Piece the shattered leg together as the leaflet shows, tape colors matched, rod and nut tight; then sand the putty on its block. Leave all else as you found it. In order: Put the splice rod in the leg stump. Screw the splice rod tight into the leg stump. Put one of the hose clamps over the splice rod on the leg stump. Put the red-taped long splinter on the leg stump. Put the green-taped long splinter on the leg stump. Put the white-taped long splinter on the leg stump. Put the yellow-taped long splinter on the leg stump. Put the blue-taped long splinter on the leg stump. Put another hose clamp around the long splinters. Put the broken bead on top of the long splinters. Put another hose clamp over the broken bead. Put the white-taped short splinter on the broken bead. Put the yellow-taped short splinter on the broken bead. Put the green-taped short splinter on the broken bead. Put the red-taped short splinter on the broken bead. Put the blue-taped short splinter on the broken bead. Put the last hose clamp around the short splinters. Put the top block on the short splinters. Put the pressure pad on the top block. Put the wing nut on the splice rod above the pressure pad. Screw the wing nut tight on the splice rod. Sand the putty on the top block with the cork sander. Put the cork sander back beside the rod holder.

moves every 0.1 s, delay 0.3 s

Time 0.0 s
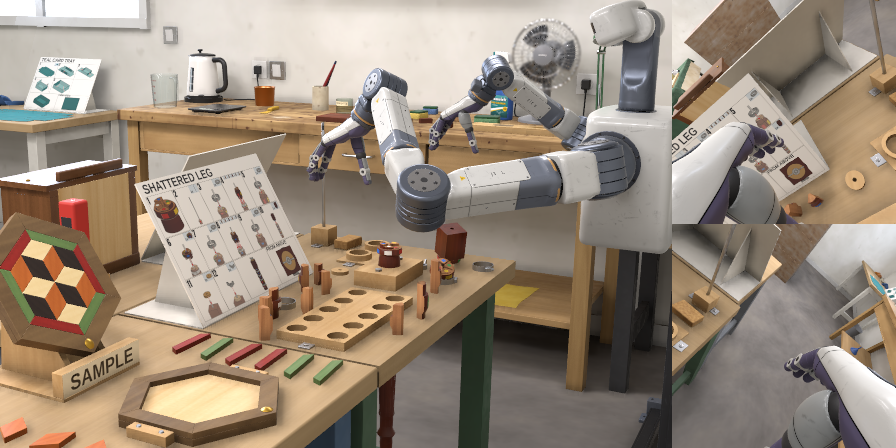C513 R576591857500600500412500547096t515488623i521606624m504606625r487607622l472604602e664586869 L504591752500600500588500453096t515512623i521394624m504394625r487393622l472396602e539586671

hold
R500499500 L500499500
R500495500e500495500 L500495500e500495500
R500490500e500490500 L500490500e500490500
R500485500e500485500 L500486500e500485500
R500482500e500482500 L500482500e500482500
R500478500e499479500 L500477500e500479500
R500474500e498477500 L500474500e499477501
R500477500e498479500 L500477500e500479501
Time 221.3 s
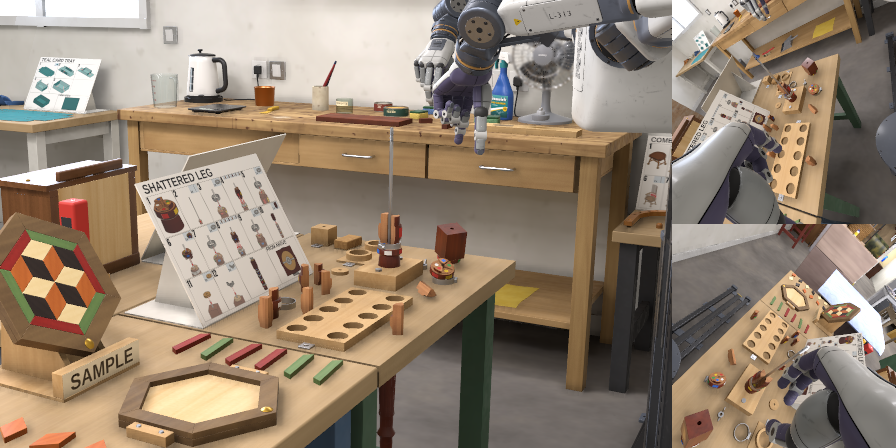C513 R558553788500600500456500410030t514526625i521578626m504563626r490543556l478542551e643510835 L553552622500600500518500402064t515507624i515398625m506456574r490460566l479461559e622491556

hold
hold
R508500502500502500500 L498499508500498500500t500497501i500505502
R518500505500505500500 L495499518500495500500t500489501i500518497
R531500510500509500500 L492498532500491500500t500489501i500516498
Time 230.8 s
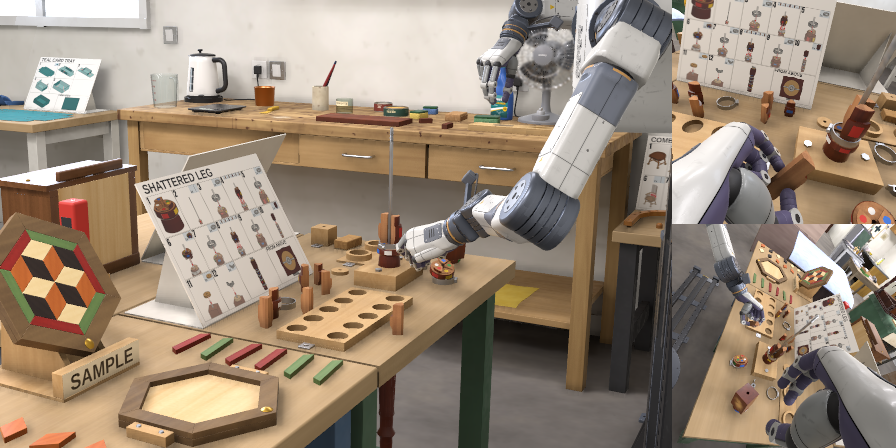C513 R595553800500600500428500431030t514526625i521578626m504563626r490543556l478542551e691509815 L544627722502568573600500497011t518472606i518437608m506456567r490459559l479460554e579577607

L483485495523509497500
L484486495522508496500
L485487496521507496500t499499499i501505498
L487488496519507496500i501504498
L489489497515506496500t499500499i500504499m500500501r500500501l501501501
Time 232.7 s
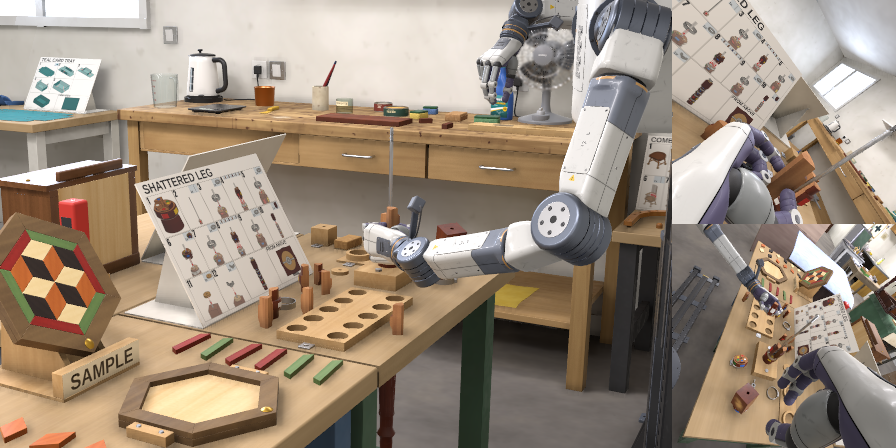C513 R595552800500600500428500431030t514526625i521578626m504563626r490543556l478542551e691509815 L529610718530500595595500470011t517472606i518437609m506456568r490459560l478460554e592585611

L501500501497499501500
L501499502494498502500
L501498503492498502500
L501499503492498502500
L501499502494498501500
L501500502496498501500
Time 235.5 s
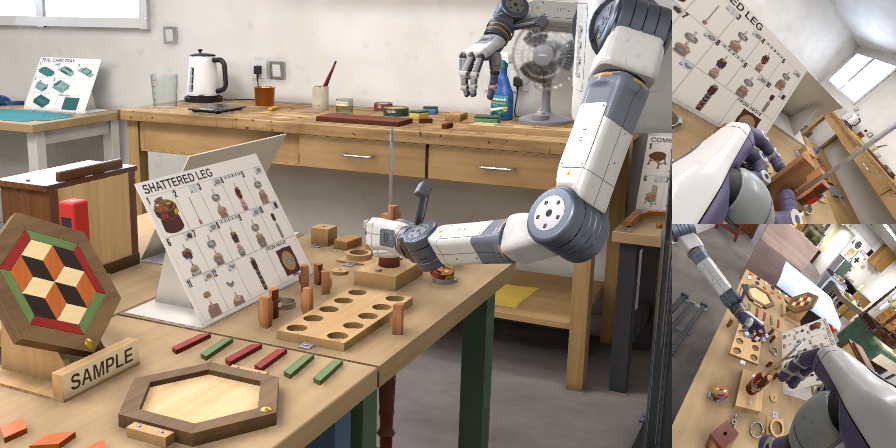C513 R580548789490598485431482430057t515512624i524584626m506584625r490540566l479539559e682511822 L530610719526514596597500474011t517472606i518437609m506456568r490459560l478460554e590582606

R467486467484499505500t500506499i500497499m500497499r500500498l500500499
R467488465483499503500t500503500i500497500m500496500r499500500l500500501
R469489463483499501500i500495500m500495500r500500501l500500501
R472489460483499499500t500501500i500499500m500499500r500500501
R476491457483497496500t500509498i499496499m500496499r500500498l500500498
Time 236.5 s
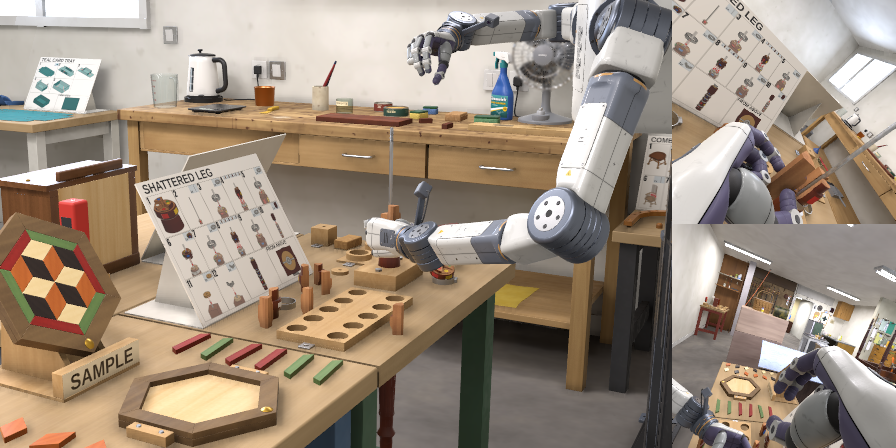C513 R549535746491572431435443449025t515528624i524568625m506568625r490540565l479539559e636511836 L530610719526514596597500474011t517472606i518437609m506456568r490459560l478460554e590583606

R499497452486492487500
R500496455487492488500
R500497460489493489500
R500498466491495490500
R499498472493497491500
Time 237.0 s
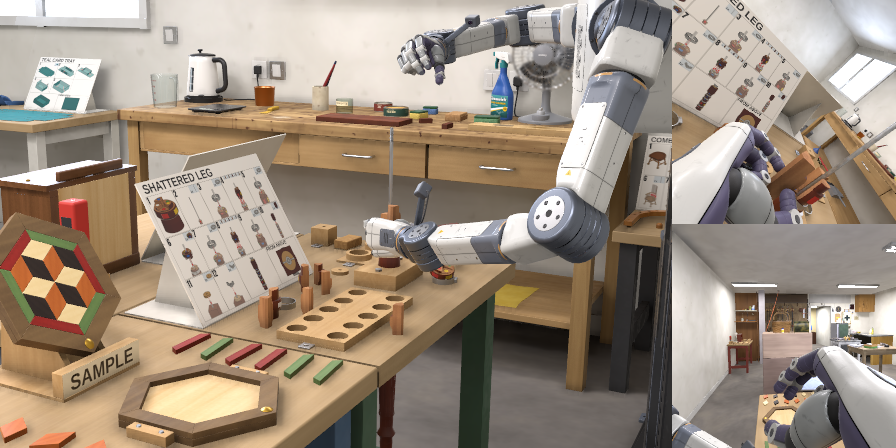C513 R547533723514553416431445453030t515524624i523569626m506569626r490540566l478539560e615512833 L530610719526514596597500474011t517472606i518437609m506456568r490459560l478460554e590583606

R499499477495499492500
R498499483496500494500
R498500489498500496500
hold
R500500498
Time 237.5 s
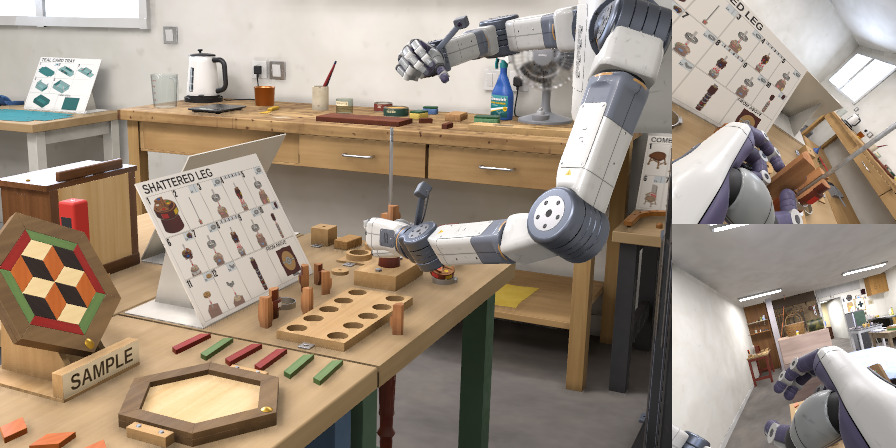C513 R547531707528538412425451455030t515524624i523569626m506569626r490540566l478539560e599519826 L530610719526514596597500474011t517472606i518437609m506456568r490459560l478460554e590583606

hold
hold
hold
R497501501500502500500
R491503501501505500500
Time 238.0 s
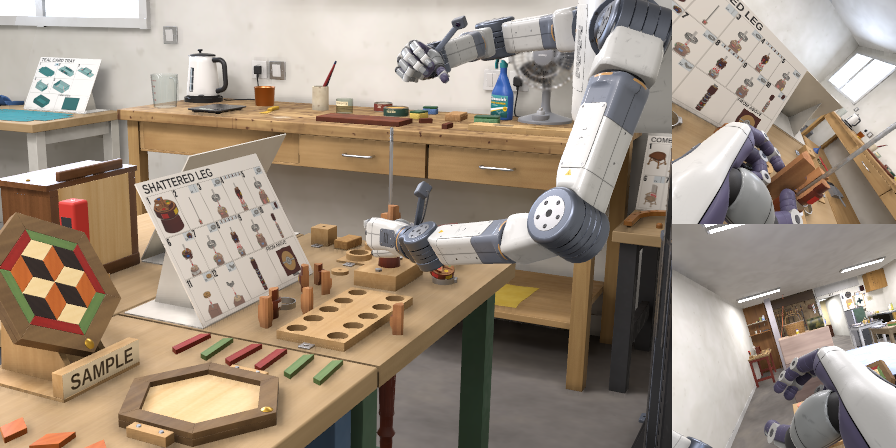C513 R547531704529536411424452456030t515524624i523569626m506569626r490540566l478539560e596520825 L530610719526514596597500474011t517472606i518437609m506456568r490459560l478460554e590583606

R481505503503511499500
R471508506505517499500
R462511511506522499500
R458514516508525499500
R458515521509526498500 Lt500499500i501504498
R461515525509526498500
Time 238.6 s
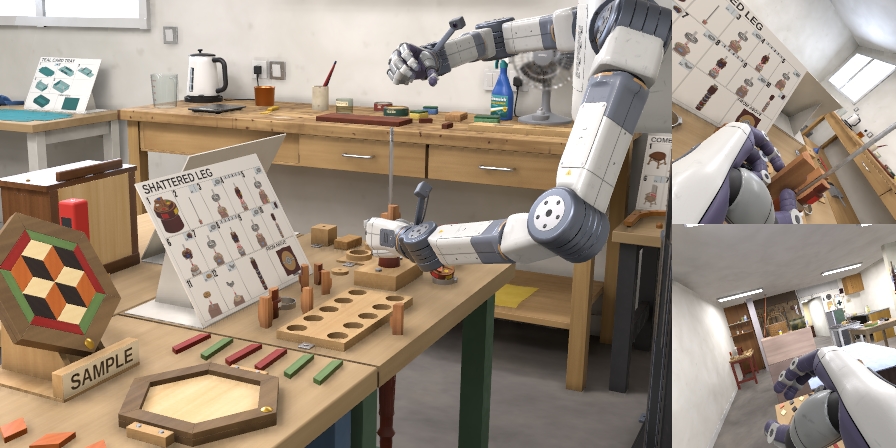C513 R539534706516539409418455466030t515524624i523569626m506569626r490540566l478539560e597520825 L530610719526514596597500474011t517472606i518437609m506456568r490459560l478460554e590583606

R468514526508523498500
R475511523506519498500
R483508518505514499500
R491504510503508499500
hold
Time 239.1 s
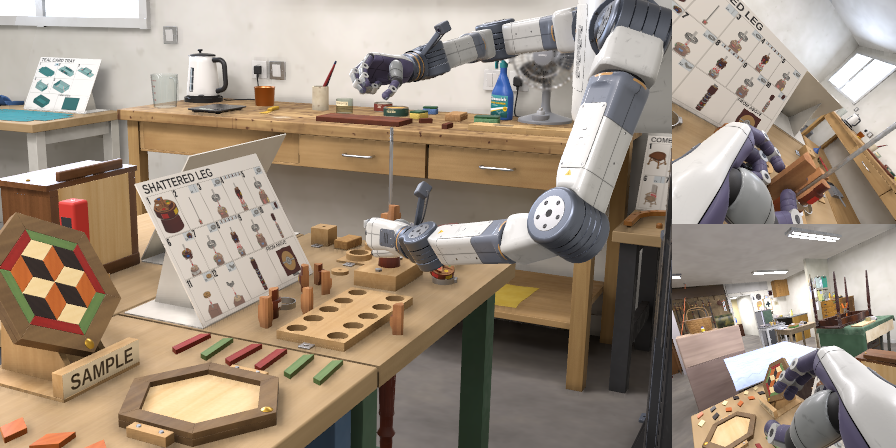C513 R518541717479552417408460498030t515524624i523569626m506569626r490540566l478539560e597521825 L530610719526514596597500474011t517473607i518437608m506456568r490459560l478460554e590583606

R500500500
hold
hold
R496507497500504496500
R492515493500509492500
R490526489501513487500
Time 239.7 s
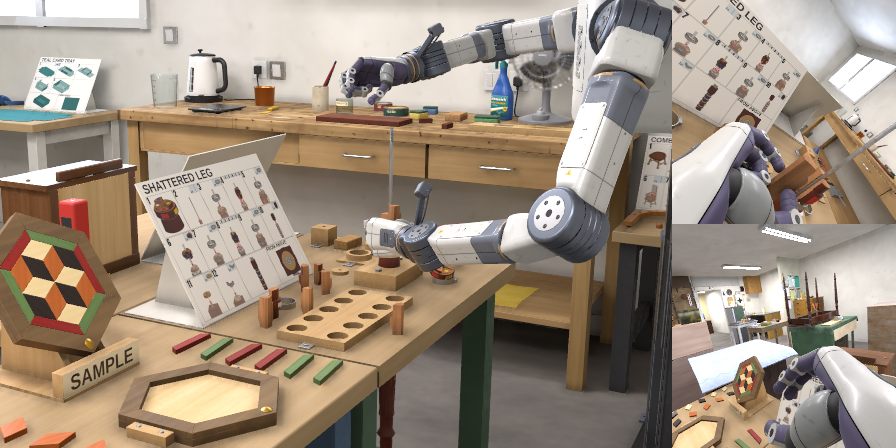C513 R513544722469556423408462509030t515524624i523569626m506569626r490540566l478539560e597521825 L530610719526514596597500474011t517473607i518437608m506456568r490459560l478460554e590583606

R491535487502516482500
R496540486505518480500
R502542487508519480500e465506470
R509541489510519480500e466503469
R514539491512518481500e468504467
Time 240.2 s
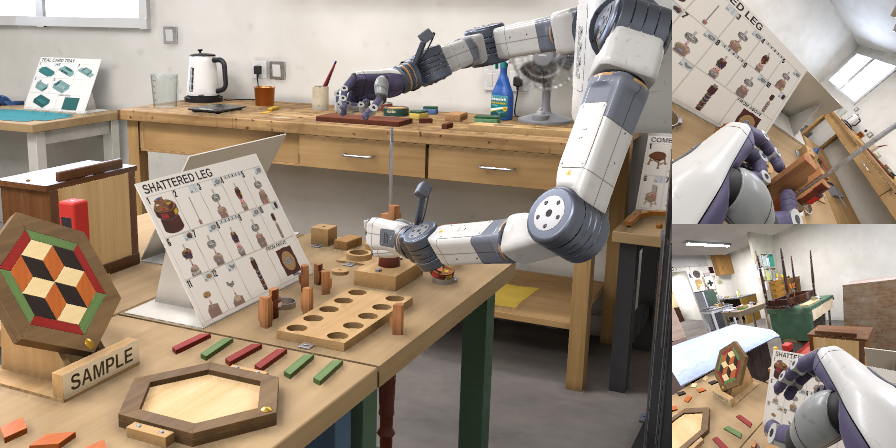C513 R509554719467562429406478524030t515524624i523569626m506569626r490540566l478539560e588524819 L530610719526514596597500474011t517473607i518437608m506456568r490459560l478460554e590583606

R520536493514516482500e471505466
R524532495516515484500e473505465
R525524498517513486500e477504467
R524518500516510489500e481502470
R521512501514508491500
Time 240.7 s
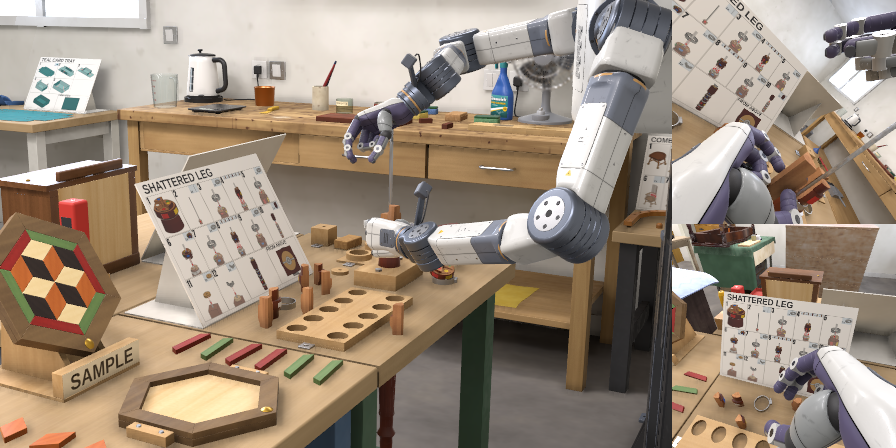C513 R515575714473584452415502552030t515524624i523569626m506569626r490540566l478539560e572527804 L530610719526514596597500474011t517473607i518437608m506456568r490459560l478460554e590583606

R518508502512506493500
R514505502510504495500
R510504501507503497500
R505506501504502498500
R502509500
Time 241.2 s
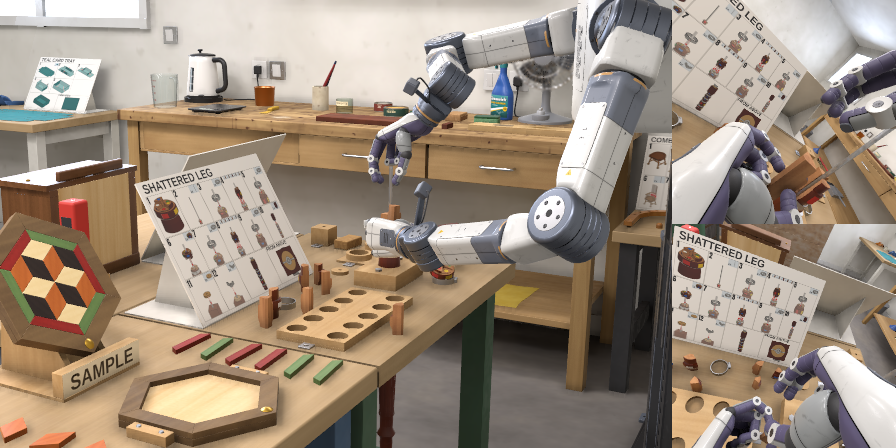C513 R527585715484597480426502567030t515524624i523569626m506569626r490540566l478539560e563529790 L530610719526514596597500474011t517473607i518437608m506456568r490459560l478460554e590583606

R500511500
R500512500
R500510500
R500507500
hold
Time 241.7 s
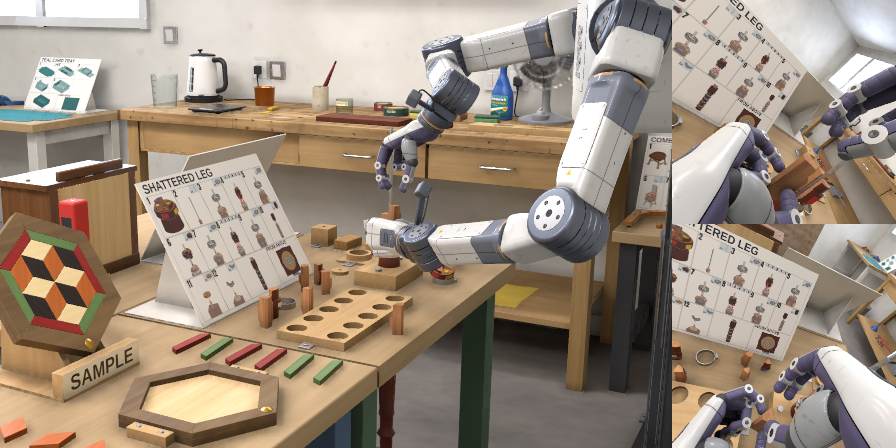C513 R530589716486598487428499569030t515524624i523569626m506569626r490540566l478539560e562531786 L530610719526514596597500474011t517473607i518437608m506456568r490459560l478460554e590583606

hold
hold
hold
Re504510501
Re508520502 Lt500498498i500503499
hold
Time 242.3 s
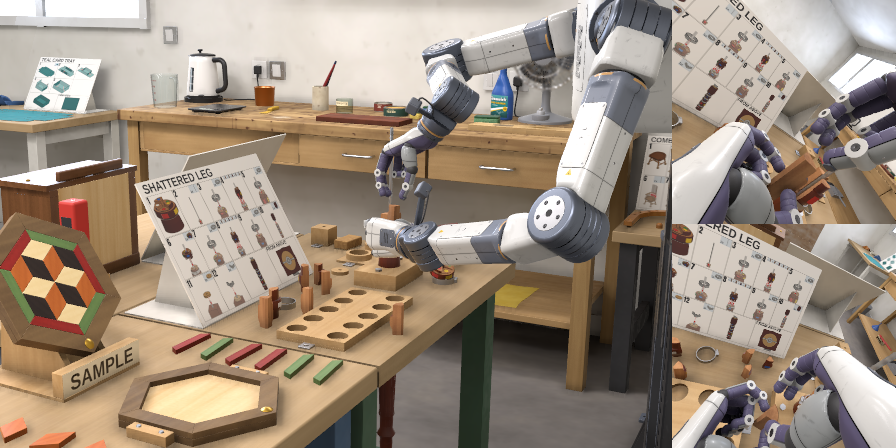C513 R530592716486598487428499569030t515524624i523569626m506569626r490540566l478539560e562533786 L530610719526514596597500474011t517473607i518437608m506456568r490459560l478460554e590582606

hold
hold
R500505500499500500500t500502500i500498500m500498500
R500510501498500500500t500504499i500497499m500498499
R500512501t500501500i500498500m500499500
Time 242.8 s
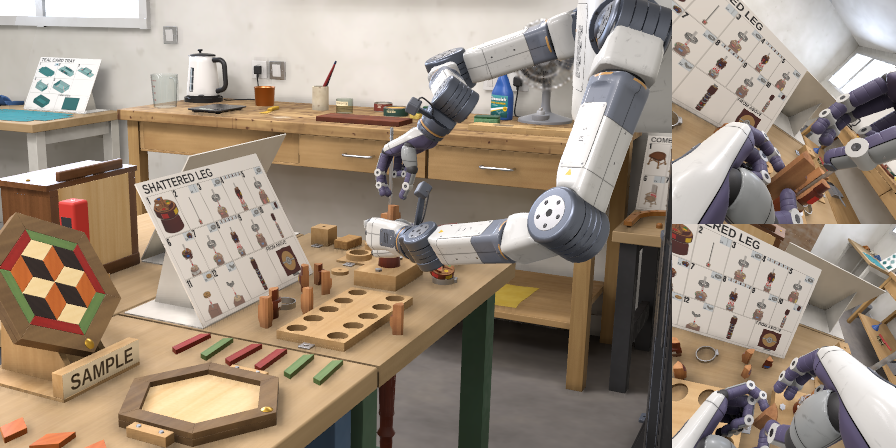C513 R530592716487598487428500569030t515524624i523569626m506569626r490540566l478539560e564538787 L530610719526514596597500474011t517472606i518437609m506456568r490459560l478460554e590582606

R500509500499499499500
R500508500i500501500
R500507500500500500500
R500507500t500501500
R500506500
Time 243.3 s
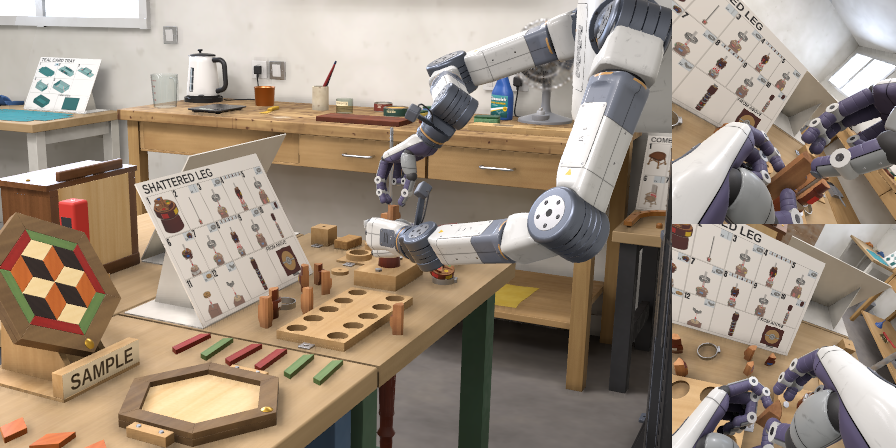C513 R530596716487598485428501569027t515526624i523567626m506568625r490540566l478539560e566540787 L530610720526514596597500474011t517472606i518437609m506456568r490459560l478460554e590582606

hold
hold
hold
Rt500504500i500496500m500494500
hold
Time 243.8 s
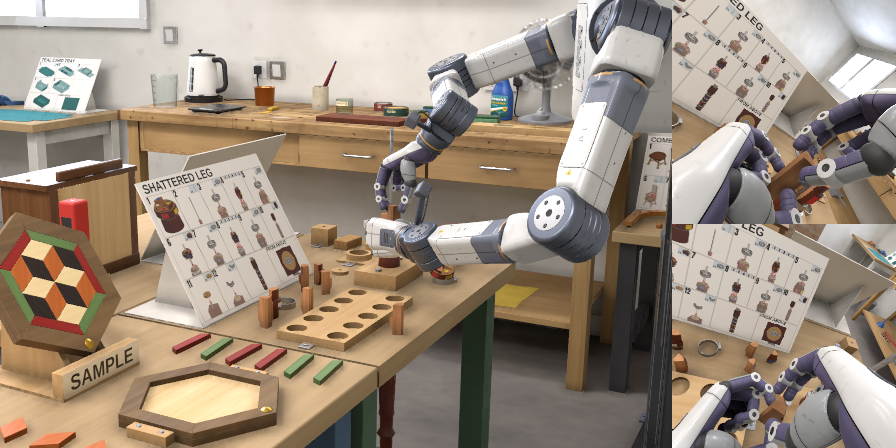C513 R530599716487598485428501569027t515526624i523568625m506568626r490540566l478539560e566541787 L530610719526514596597500474011t517472606i518437609m506456568r490459560l478460554e590582606

Rt500504500i500495500m500494500
Rt500504500i500495500m500494500
Ri500495500m500494500
Rt500504500i500495500m500494499
Rt500504500i501500500m500499499
Rt500503499i500498499m500498499
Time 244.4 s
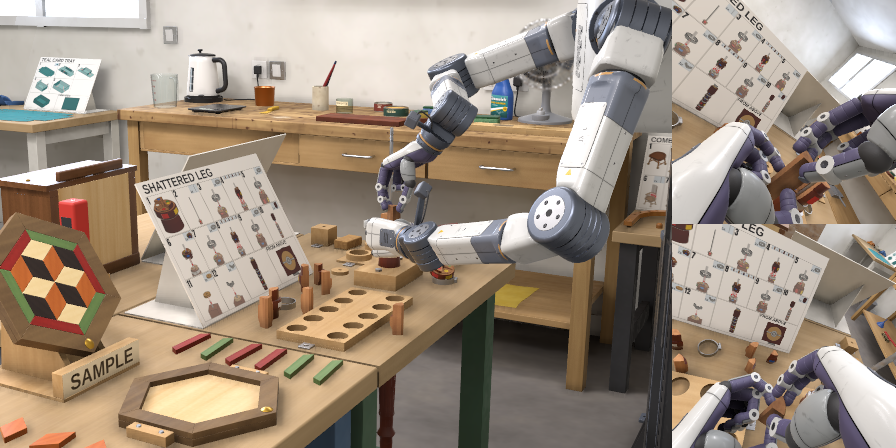C513 R530599716487598485428501569015t515531624i523562625m506560626r490540566l478539560e566541787 L530610719526514596597500474011t517472606i518437609m506456568r490459560l478460554e590582606

Rt500507498i499496499m500496498r500500497l501500498
Ri499495499m500495498
Rt500508498m499494498r500500497l501500497
Rr500500497l501500497
Rr500500497
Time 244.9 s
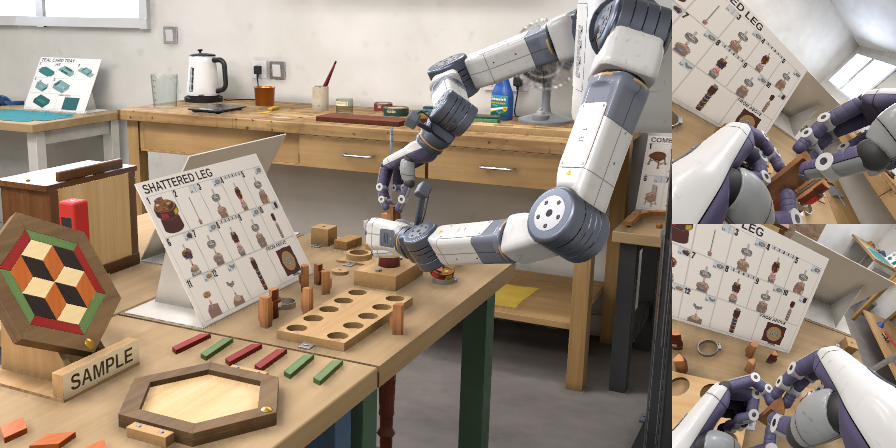C513 R530599716487598485428501569011t516533624i524560625m507558626r490540565l479539559e566541787 L530610719526514596597500474011t517472606i518437609m506456568r490459560l478460554e590582606

Rr500500497l500500498
Rr500500497l500500498
Li500502499
Rr500501498l500501498 Lt500499500i500501500
Lt500501500i500499500
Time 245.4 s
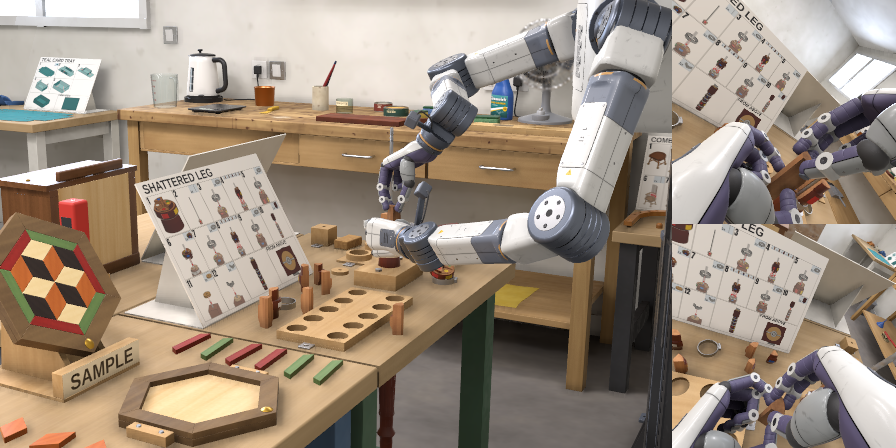C513 R530599716487598485428501569009t515534624i524559626m506557626r490540560l479539555e566541787 L530610719526514596597500474011t517472606i518437609m506456568r490459560l478460554e590582606

Lt500504501i500497500
Rr499501499l500501499 Lt499506500i499495500
Lt499509500i499490499m500500503r500500502l500500502
Ri499495498r500501499l500501499 Lt499506500i499492499m500501505r500501504l500501504
Lt500501499i500496499m500500502r500501505
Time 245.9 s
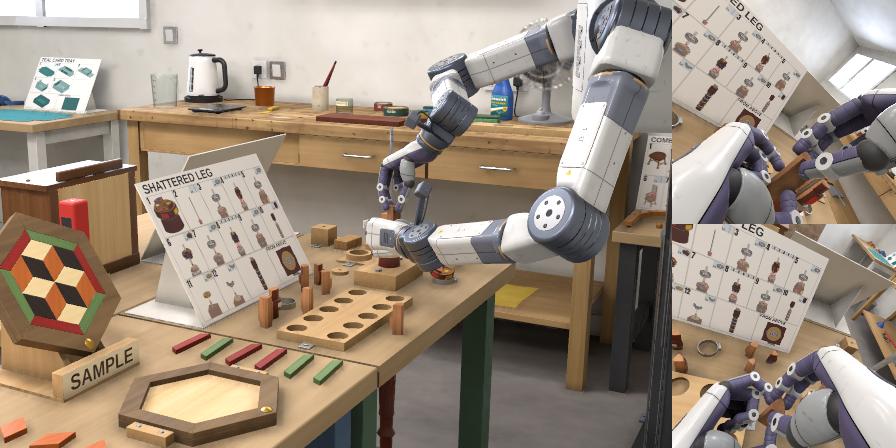C513 R530599716487598485428501569009t515534624i524559626m506557626r490541558l479540552e566541787 L530610719526514596597500474014t517475607i517435609m506456568r490459560l478460554e590582606

Lm500500503r500501503l501501503
Rr500501499 Lt500498500m500500503r500500502
R500500499 Lm500500504
Lm500500504
hold
